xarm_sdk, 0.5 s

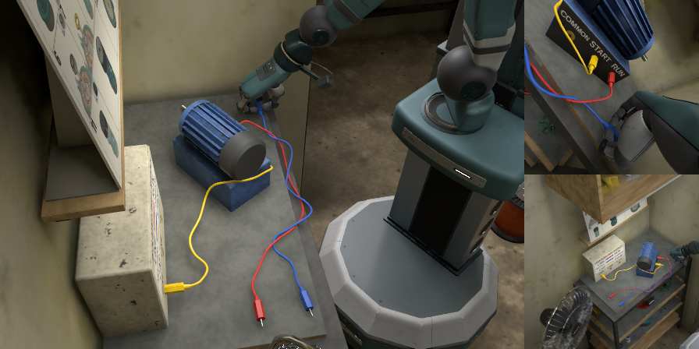R 383 -276 27, -10 -20 -97, 91 -41 -1, 1, tips 19 34 107, 19 56 108, 7 44 64. Base. Camera 948 383 781, -44 -50 -74, -75 66 0
arm.set_servo_cartesian([383.2, -275.7, 26.9, -179.6, 12.9, 66.1])
arm.set_gripper_position(12)
arm.move_thumb(18.7, 33.5, 106.5)
arm.move_index(18.5, 55.7, 108.4)
arm.move_middle(6.7, 43.9, 63.9)
base.move(0.0, 0.0, 0.0)

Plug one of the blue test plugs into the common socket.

arm.set_servo_cartesian([383.6, -248.6, 45.2, -172.8, 19.4, 83.2])
arm.set_gripper_position(0)
arm.move_thumb(18.2, 42.0, 100.5)
arm.move_index(22.1, 41.3, 98.9)
arm.move_middle(6.7, 45.0, 61.4)
base.move(-0.1, 0.0, 0.0)
